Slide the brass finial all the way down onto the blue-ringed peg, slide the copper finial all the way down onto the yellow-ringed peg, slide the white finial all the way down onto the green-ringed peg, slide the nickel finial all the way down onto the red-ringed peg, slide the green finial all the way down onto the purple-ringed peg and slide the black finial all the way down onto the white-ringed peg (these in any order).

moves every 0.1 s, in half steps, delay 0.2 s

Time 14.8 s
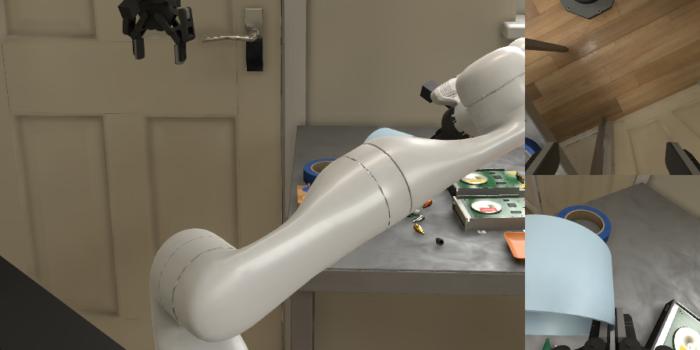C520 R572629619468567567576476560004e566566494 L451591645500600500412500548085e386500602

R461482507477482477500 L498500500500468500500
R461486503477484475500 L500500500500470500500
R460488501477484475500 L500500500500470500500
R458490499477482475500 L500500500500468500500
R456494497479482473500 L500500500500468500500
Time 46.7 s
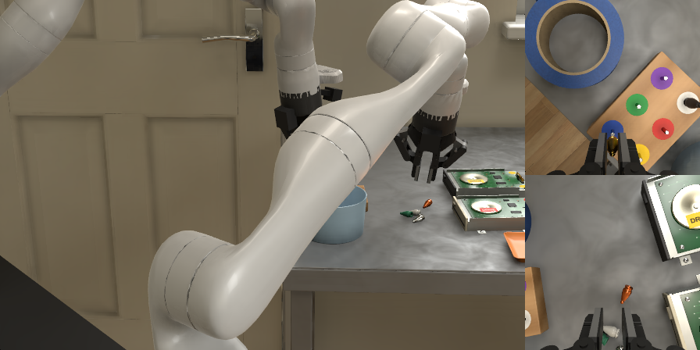C520 R572638615498594534595512472017e545557514 L520637631514598511565500424009e445525592

R510520513491536493500
R509518509493534491500
R505514505495526491500
R502510502497518494500
R504504500498510496500
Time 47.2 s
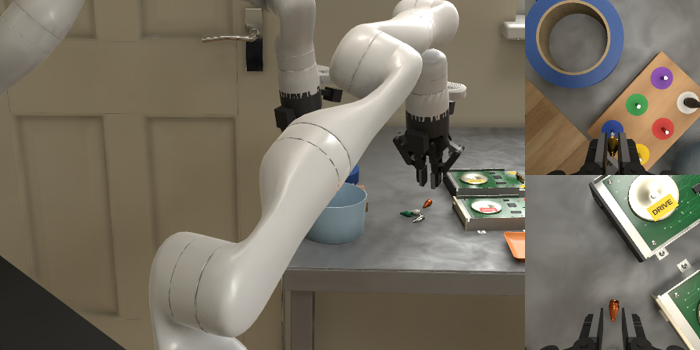C520 R575642619514596524581503442017e534566527 L520637631514598511565500424009e445525592

hold
hold
hold
L500502500
L500508498
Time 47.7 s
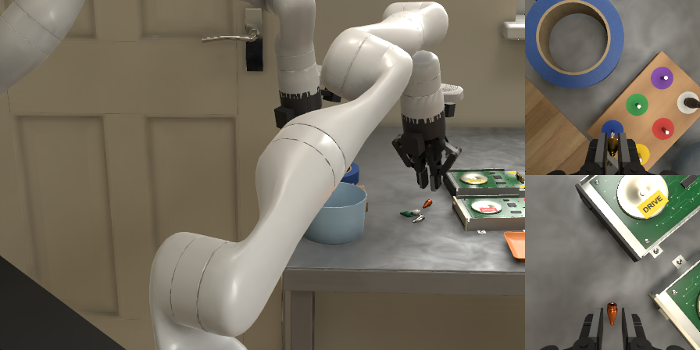C520 R575643619518596522577500436017e532567529 L520637631514598511565500424009e445525592

R500502500 L498514498502500502500
R502510502 L498516498
R502518502500502500500 L500512498
R502526502 L500508502
R503526504 L500508500
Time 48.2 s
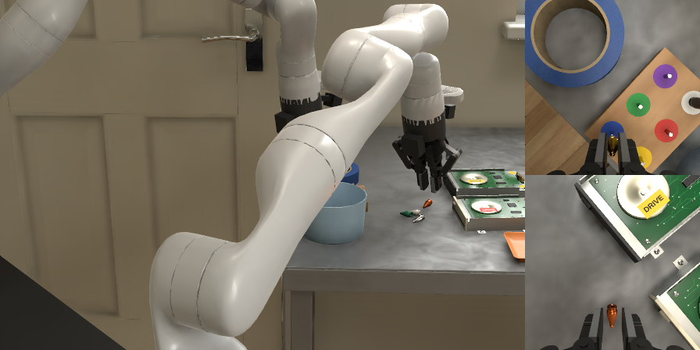C520 R575645619518596522577500436017e532568529 L520640630513598512565501424009e446526592

R505522505 L502508500
R503518504 L500510500
R502512504 L500512500
R502508502500500500492 L500514500
L500512500
